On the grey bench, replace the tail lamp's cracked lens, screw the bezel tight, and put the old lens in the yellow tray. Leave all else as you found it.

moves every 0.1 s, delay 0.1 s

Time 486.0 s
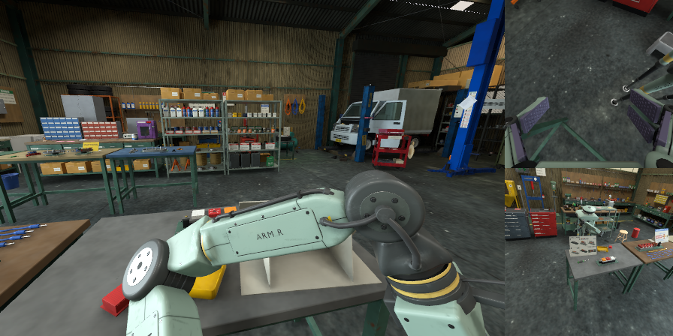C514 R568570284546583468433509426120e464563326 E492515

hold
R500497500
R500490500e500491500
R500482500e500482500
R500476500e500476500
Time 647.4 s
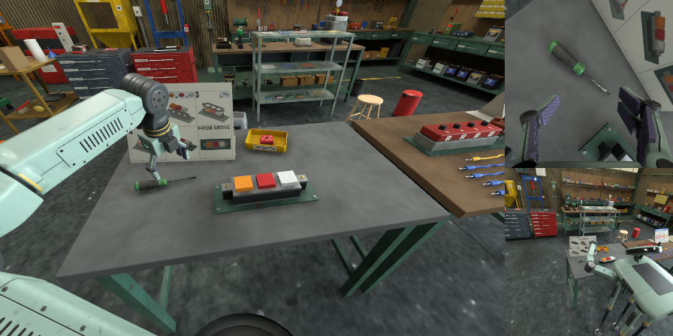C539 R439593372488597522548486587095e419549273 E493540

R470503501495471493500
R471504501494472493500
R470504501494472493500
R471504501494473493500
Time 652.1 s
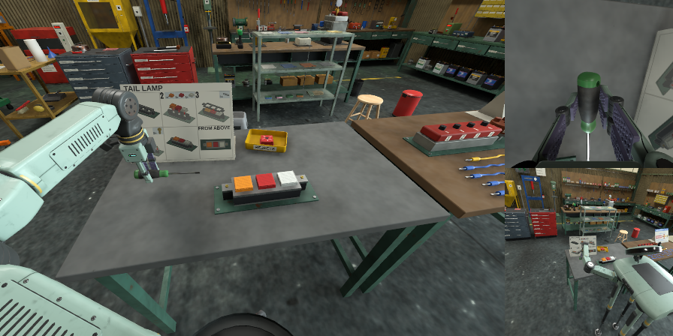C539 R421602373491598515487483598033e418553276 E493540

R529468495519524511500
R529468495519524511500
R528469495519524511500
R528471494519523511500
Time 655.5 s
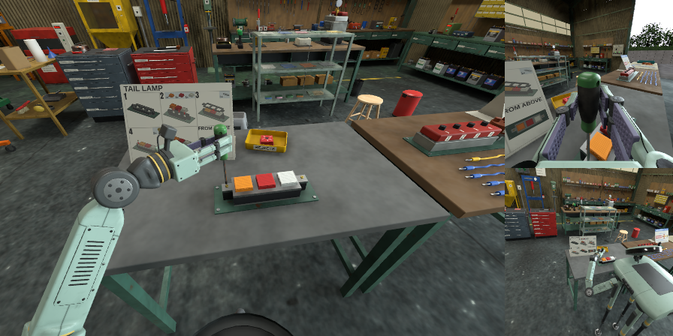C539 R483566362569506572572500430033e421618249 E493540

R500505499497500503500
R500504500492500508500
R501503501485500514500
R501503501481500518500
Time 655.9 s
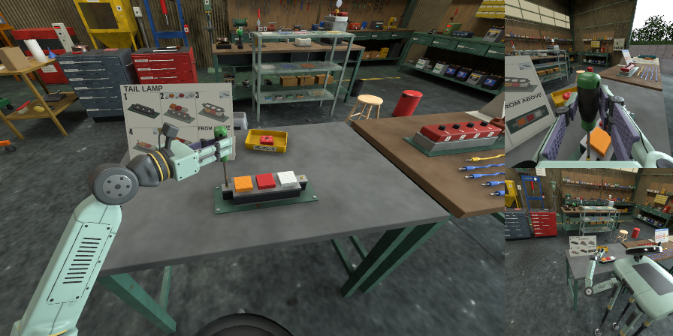C539 R483567361569515571572500430033e419614249 E493540

R500503501479500520500
R500503501479500521500
R501503501479500521500
R501503501479500521500
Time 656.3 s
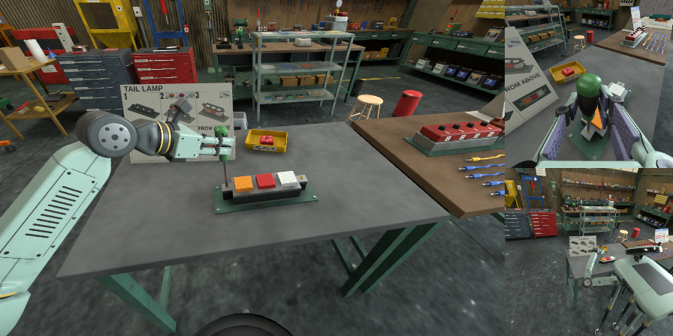C539 R483566362558557559572499430032e411577256 E493540

R501502501479500521500
R501502502480500521500
R501502502480500521500
R500502501480500521500e525450536
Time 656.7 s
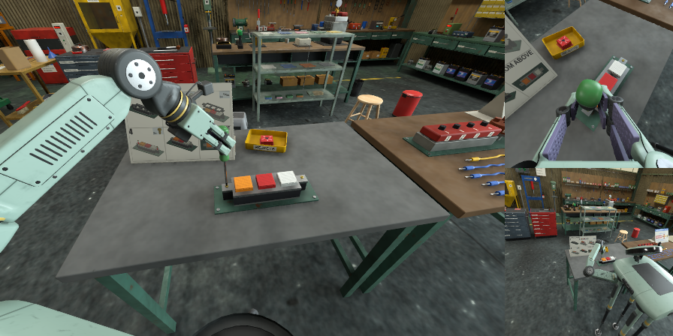C539 R484566362541582541571499430031e415557265 E493540

R500502501480500521500e527463543
R501502502480500521500
R501501501480500521500
R501501501484500517500
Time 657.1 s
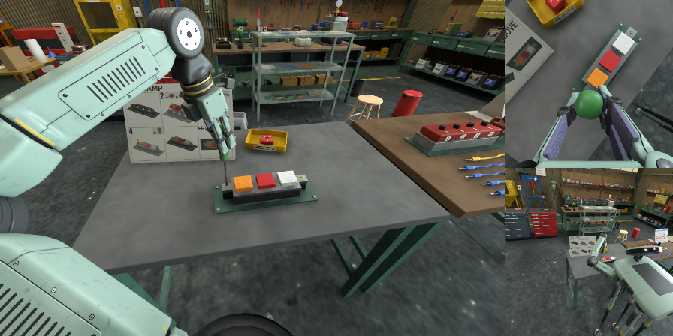C539 R484566362515598514571499430029e426539281 E493540

R500501501488499513500
hold
R500502500498500503500
hold
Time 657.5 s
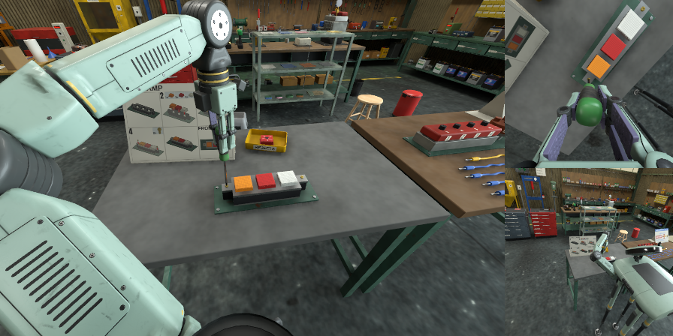C539 R484566362501600500572500431029e435531290 E493540

hold
R500503501499522501500
R501503501499544500500
R501503501499554500500
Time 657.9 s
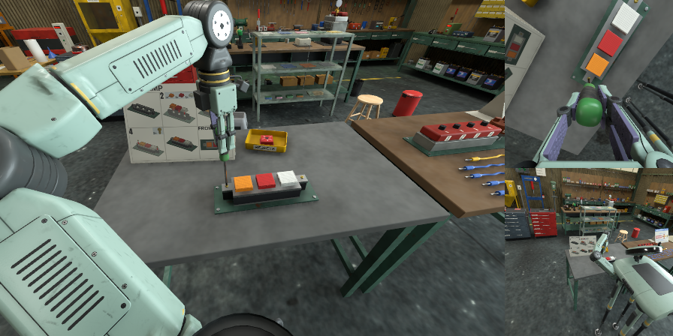C539 R484566363500600500556500417029e435532292 E493540

R501503500500554500500
R501503499500555500500
R500503499500554500500e498508504
R499503500499555501500e500502501
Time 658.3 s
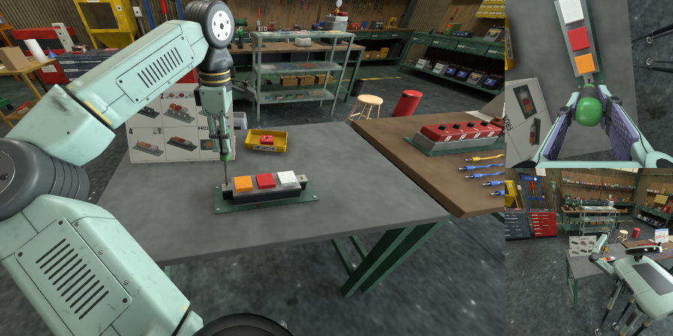C539 R485566362500600500482500402029e434540297 E493540

R499502499500554501500e500499499
R500502499500554500500e499502500
R499502500500555500500e499500499
R499502500499556500500e499502500
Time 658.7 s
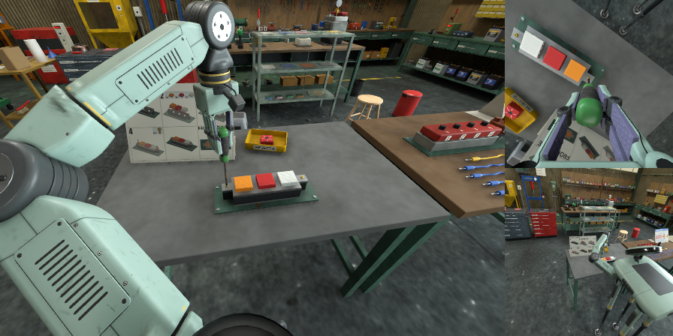C539 R484566362500600500419500442029e433541297 E493540

R499502500499552500500e500499499
R500502500500532500500
R500502500500513500500
hold
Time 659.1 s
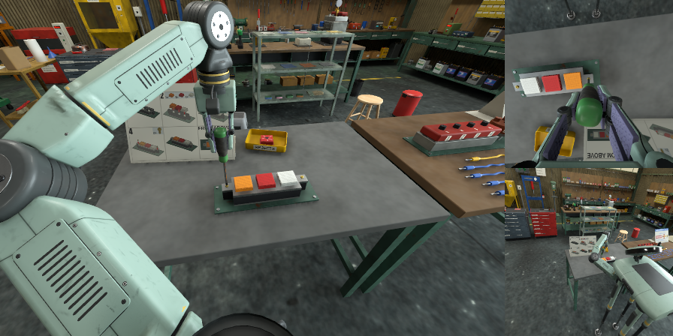C539 R484566362500600500400500497029e433540296 E493540

R500502501
R500501501
R500499500
R500497500500496500500
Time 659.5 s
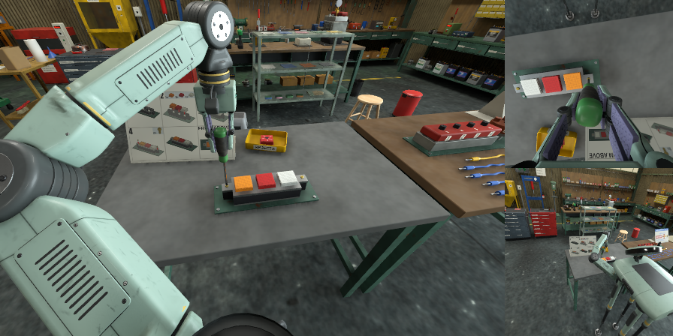C539 R484566362500600500400500498029e433541297 E493540

R500496500500476499500e502488493
R501498500501454500500e503480488
R501499500501442500500
R501500501500439500500e504485491
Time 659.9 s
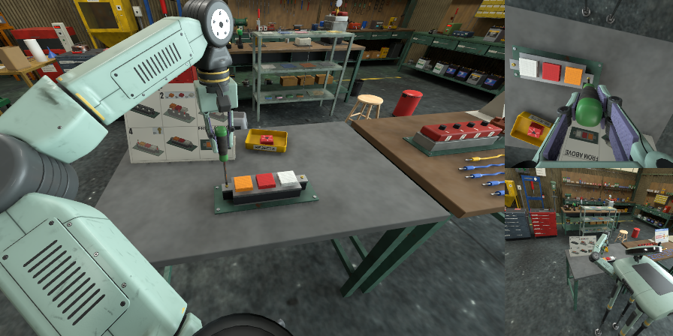C539 R484565362500600500410500456029e434537294 E493540

R500500501500439500500e504490494
R500500501500439500500e501498498
R500499501501439500500e499501500
R500500501501443499500e499502501
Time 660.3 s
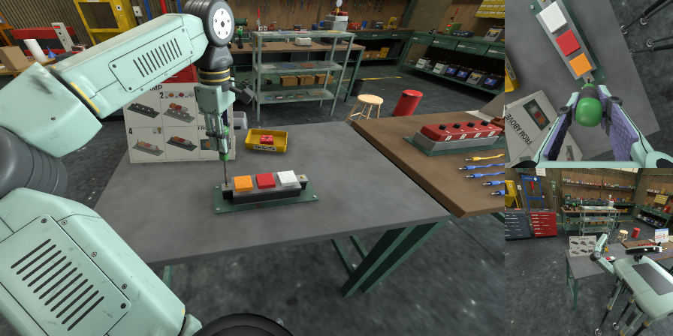C539 R484565362500600500486500401029e435532292 E493540

R500503501500463500500
R500505500500489500500
R501504500500522500500
R500504499500547500500
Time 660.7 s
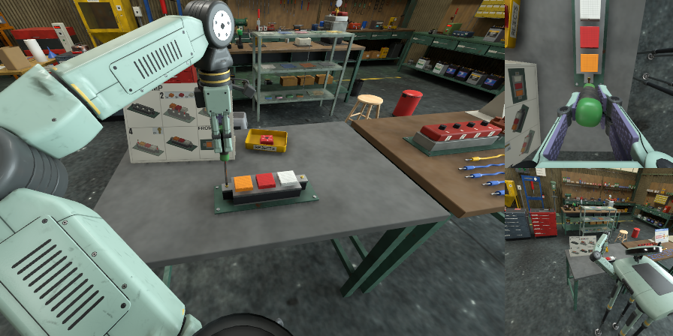C539 R484566362500600500507500400029e435533292 E493540

R499503499500560500500e495518510
R499503499500561500500
R500503499500562500500e498512507
R500503500499562501500e499507505
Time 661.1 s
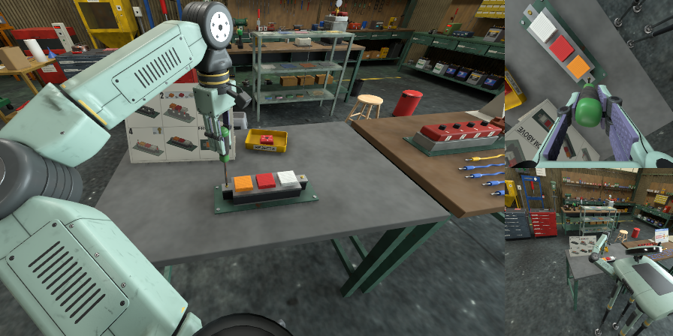C539 R484566362501600501438501422029e433539295 E493540

R499503500500561501500e500500500
R499503500500558500500e499502501
R499502500500538500500
R499502501500516500500
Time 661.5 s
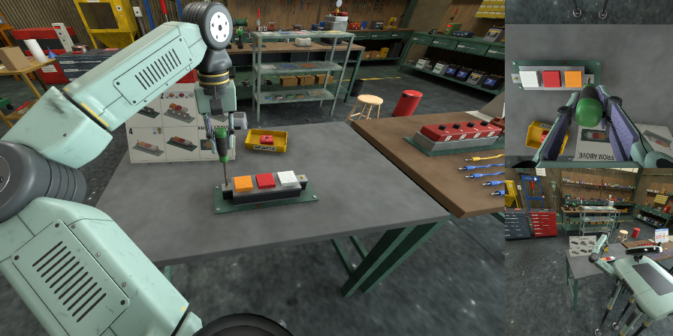C539 R484566362501600500400501492029e433541296 E493540

hold
hold
R500499500
R500497500500497500500
R500496500500476499500
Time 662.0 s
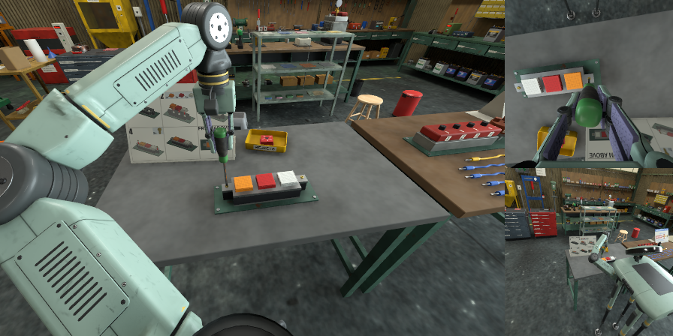C539 R484566362501600500400501498029e433542297 E493540

R500498500500453499500
R500499500500441500500e505476485
R501500500500439500500
R501499500500438500500e504488493
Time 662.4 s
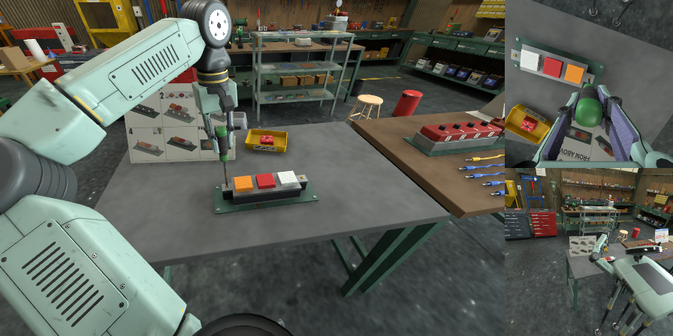C539 R484566362501600501416501446029e434536293 E493540

R500500501500438500500e500501502
R500500502500438500500e501500501
R500500502501439500500e501498500
R500499501501439500500e500501502
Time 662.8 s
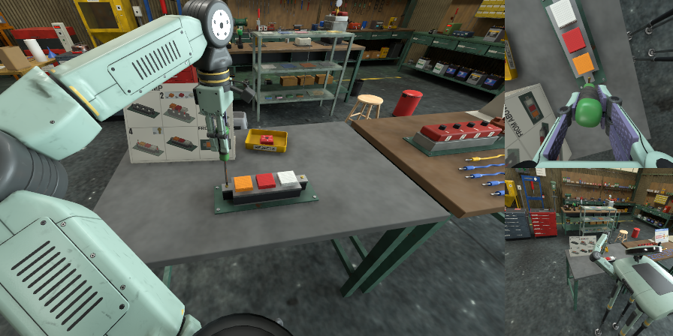C539 R484566362500600501490501401029e435532291 E493540

R500500501500438500500e501498500
R500501501500439500500e502499501
R499500500500439500500e501502502
R499500500500438500500e501499500
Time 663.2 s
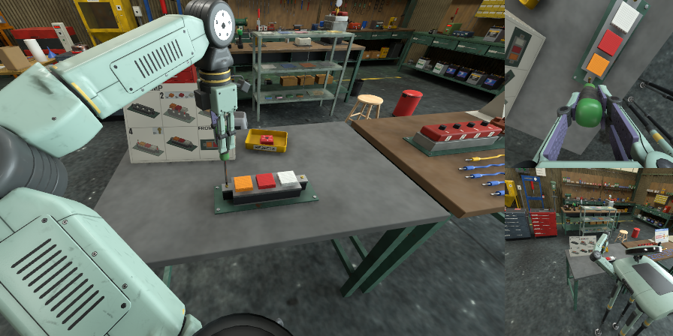C539 R484566363499600501570501429029e436532292 E493540

R499500500500438500500e500499500
R499500500500438500500e500501501
R499500500500439500500e500500500
R498500500500438500500e500500500
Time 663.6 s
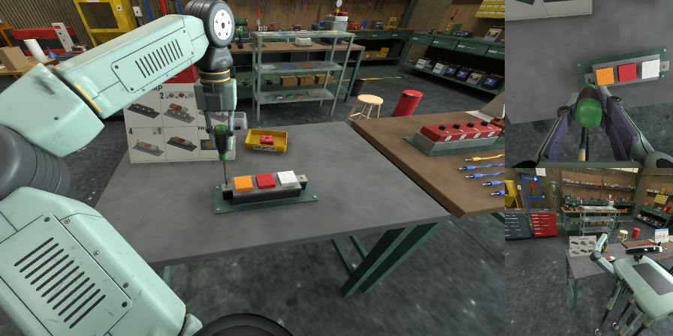C539 R484566363499600500600501510029e436532292 E493540

R499499499500438501500e500500500
R499500499500439500500e499501500
R500500499500439500500e499500499
R500500499500438500500e499499498
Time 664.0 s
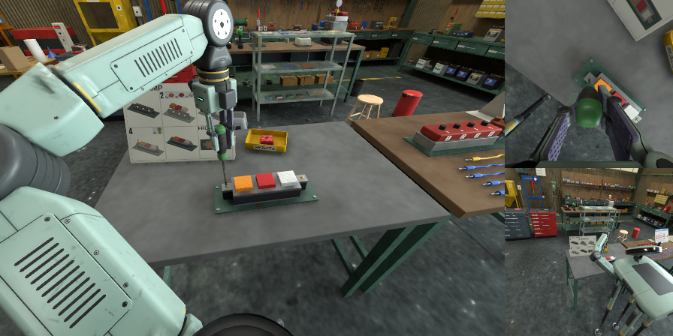C539 R483565363499600499555501583029e436532292 E493540

R500500499500442500500e499503500
R500503499500464500500
R500505500500489500500
R500503500500522500500
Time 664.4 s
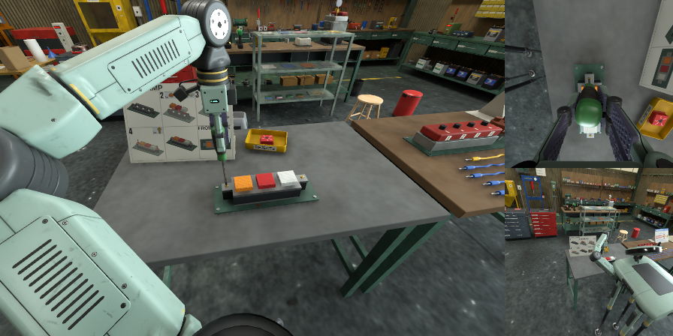C539 R483566362501600499483501599029e435532292 E493540

R500504501500547500500
R500503502500561500500
R501503501499563500500
R501503501499562500500e499508506
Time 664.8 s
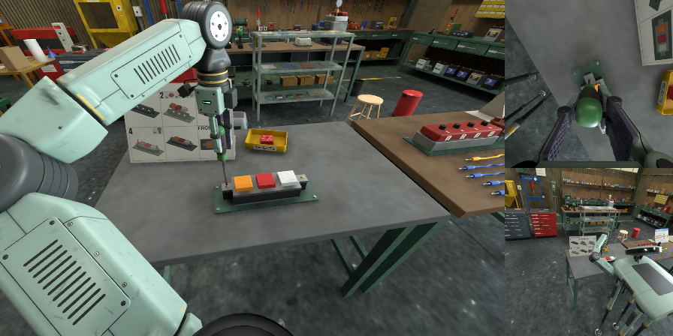C539 R483566363500600499535501594029e434538295 E493540

R501503501500562500500
R501502501500564500500e499501500
R501502501500563500500e500502501
R501502500500563500500e500498498
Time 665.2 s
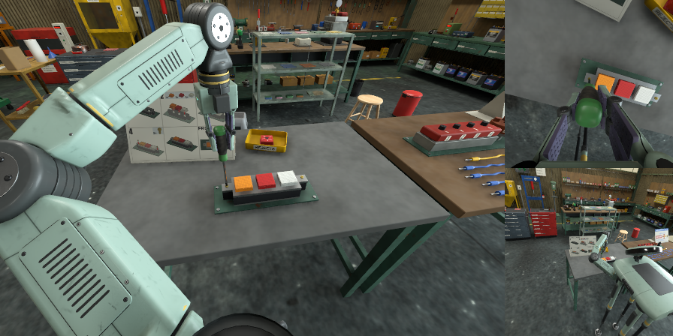C539 R484567363499600500595501533029e434541297 E493540

R501502500500562500500e499501499
R501502500500562500500e499500499
R501502500500562500500e499500498
R501502499500564500500e498502499
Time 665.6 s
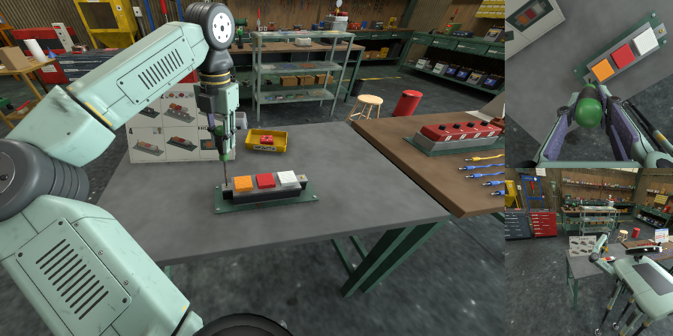C539 R484566363499600501585501447029e433541297 E493540

R500502499500562500500e498503500
R500502500500564500500e498505502
R500502500500563500500e499501499
R500502500500562501500e499502500
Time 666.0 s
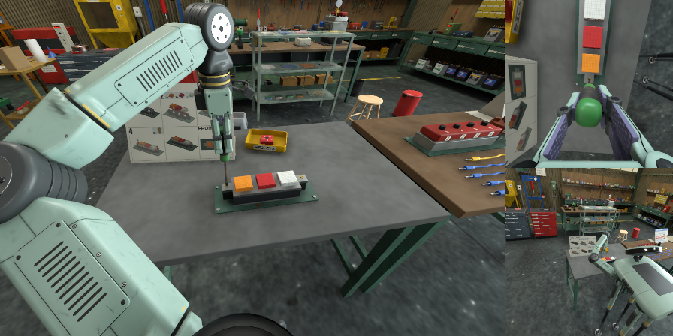C539 R484567362500600501511501401029e433542297 E493540

R499502499500562501500e499501499
R499502499500563500500e499501499
R499502500499563500500e499501499
R499502500500562500500e500499499
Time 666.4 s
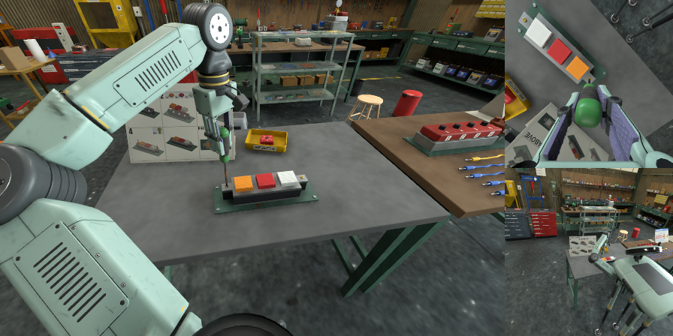C539 R484567362501600501430502429029e432542296 E493540

R499502500500558500500e500501501
R499502500500538500500
R500502501500516501500
hold
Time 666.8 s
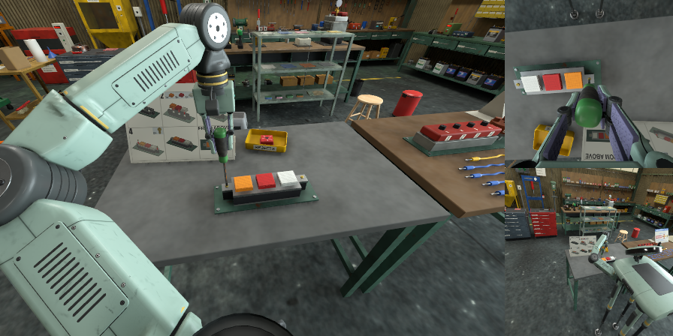C539 R484567362502600500400502496029e432542296 E493540

R500502500
hold
R499499500500500499500
R499497500500496499500
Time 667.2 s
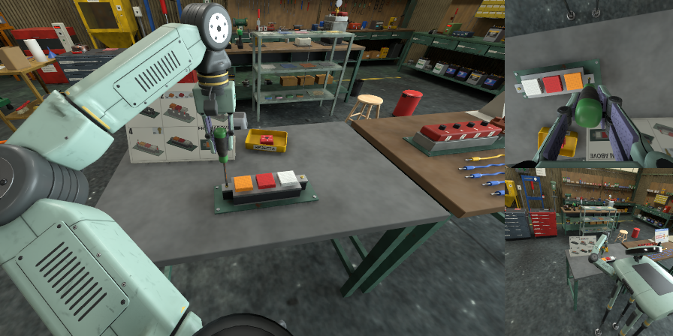C539 R484567362502600500400502498029e432542297 E493540

R500496500500475500500
R501497500500453500500
R501499501500441500500
R501500501500438500500
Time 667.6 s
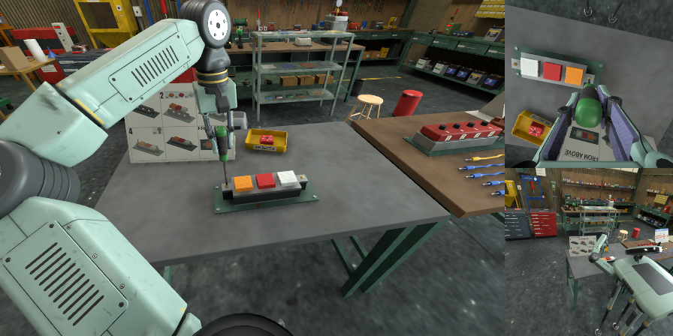C539 R484566362502600501411502455029e433539294 E493540

R501500501500439500500e504485491
R501500500501439500500e501495497
R500500501501437500500e500499499
R500500501501437500500e500501501
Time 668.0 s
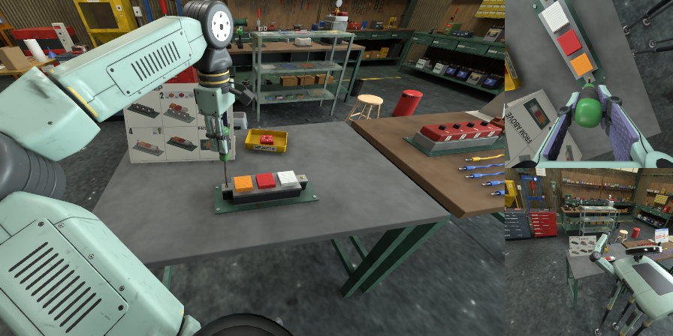C539 R484566362500600502478502403029e434533291 E493540

R500499501500438499500e502499501
R500500501500439499500e502497501
R499500501500439500500e501500503
R499500501500438500500e502499502
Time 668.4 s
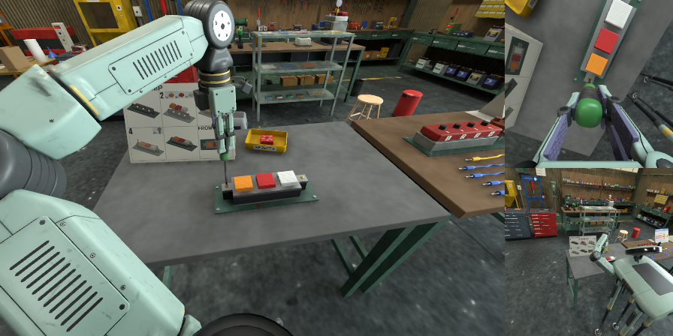C539 R484566363499600502562502421029e435532291 E493540

R499500501500438500500e502499501
R499499500500439500500e502499501
R499500500500439500500e501499501
R499500500500437501500e500501501
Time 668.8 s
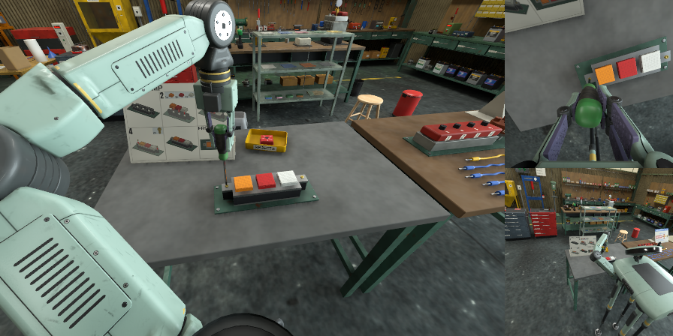C539 R484566363499600500600501498029e436532292 E493540

R499500500500438501500e500500501
R499500499500440500500e500498498
R499500499500438500500e500499498
R499500499500438500500e499501499
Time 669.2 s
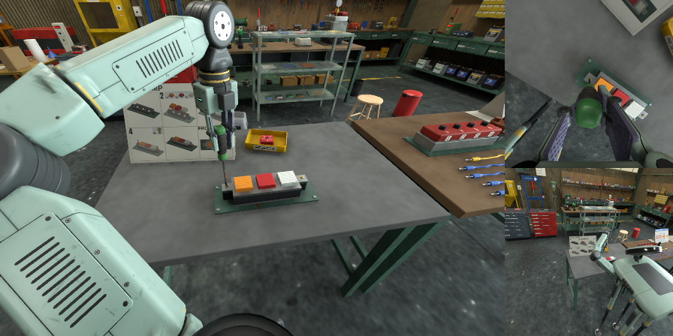C539 R483566363499600498564502577029e436532292 E493540

R500500499500438500500e499501499
R500500499500442500500e499499497
R500502499500463500500
R500505500500490500500e498504501
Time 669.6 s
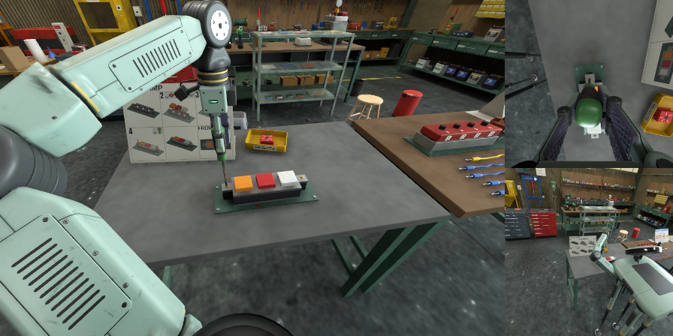C539 R483566362500600498486502599029e436531291 E493540

R500504500500522500500e496513507
R500503501500547500500e495520513
R500503501500560500500
R501503501500563500500
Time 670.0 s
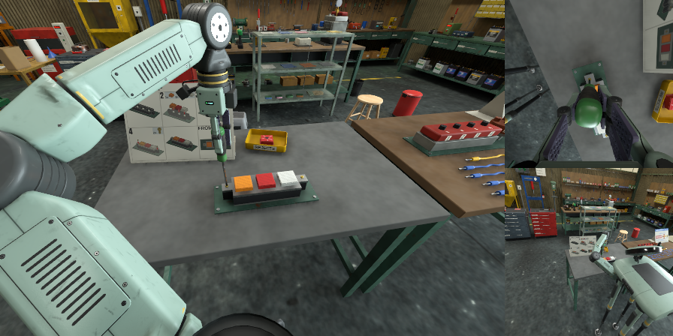C539 R483567362500600498524502597029e434535293 E493540

R501503501499563500500e499510507
R501503501499564501500e500503502
R501503501500564501500e500500500
R501503501500563500500e499504501
